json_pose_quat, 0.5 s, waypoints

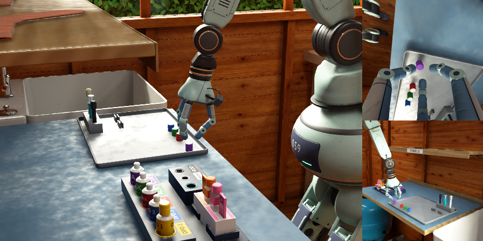R 393 -35 56, 20 0 -98, 96 -22 20, 33, tips 0 -24 146, 21 12 147, -21 12 146. Base. Camera 778 1164 512, -27 -91 -32, -96 29 -1
{"arm": {"position": [0.393, -0.035, 0.056], "rotation": [0.062, 0.777, 0.621, 0.081], "gripper": 0.033, "thumb": [0.000, -0.024, 0.146], "index": [0.021, 0.012, 0.147], "middle": [-0.021, 0.012, 0.146]}, "base": [0.000, 0.000, 0.000]}

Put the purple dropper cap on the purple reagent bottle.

{"arm": {"position": [0.394, -0.035, 0.025], "rotation": [0.064, 0.779, 0.619, 0.082], "thumb": [0.000, -0.025, 0.146]}}
